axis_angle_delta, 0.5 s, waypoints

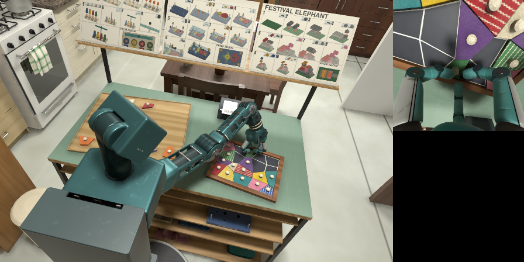R 561 -384 36, 0 0 -100, 31 95 0, 22, tips 0 -18 137, 16 9 137, -18 11 137. Base. Camera -291 -212 965, 70 9 -71, 20 -98 8

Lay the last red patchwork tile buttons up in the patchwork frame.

position: 2.9 12.0 2.6; rotation: 0.00 0.00 1.00 21.2; gripper: 1.3; thumb: 0.0 0.3 -0.1; index: -0.3 -0.2 -0.2; middle: 0.4 -0.2 -0.2
base: 0.0 0.0 0.0
